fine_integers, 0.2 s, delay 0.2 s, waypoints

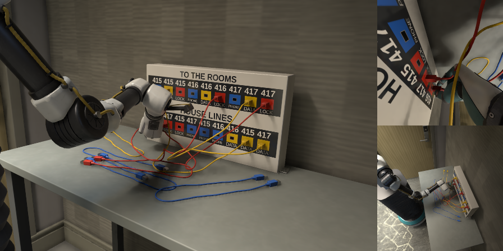R 613 -342 931, 93 35 -9, -12 7 -99, 1, tips 13 35 124, 16 58 126, 7 45 64, -10 42 57, -22 42 51. Base. Camera -435 -649 1219, 95 16 -26, 18 -98 3
61297,-34211,93116,-13676,10565,-8251,128,1327,3528,12449,1568,5800,12647,679,4512,6355,-975,4249,5683,-2192,4173,5138,0,0,0

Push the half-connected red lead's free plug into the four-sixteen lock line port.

60067,-33286,93111,-13657,10528,-8292,1258,1492,2760,12430,1457,6594,12516,677,4413,6878,-970,3968,6338,-2182,3953,5655,2,-19,0
